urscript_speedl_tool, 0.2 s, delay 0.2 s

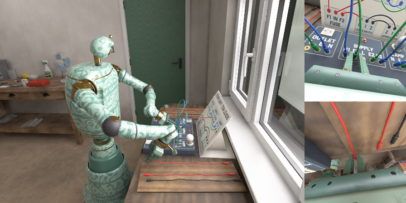R -65 672 822, -56 83 4, -6 0 -100, 11. L 122 650 1135, 82 56 -13, -16 0 -99, 15. Base. Camera 717, -2 37 93, 100 7 0

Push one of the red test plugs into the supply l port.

speedl(in_tool([-0.224, -0.009, -0.092, -0.01, 0.23, 0.00]), a=5) # right
rq_move(255) # right
speedl(in_tool([0.003, 0.001, -0.008, 0.00, 0.00, 0.00]), a=5) # left
rq_move(195) # left
set_base([0.000, 0.000, 0.00])
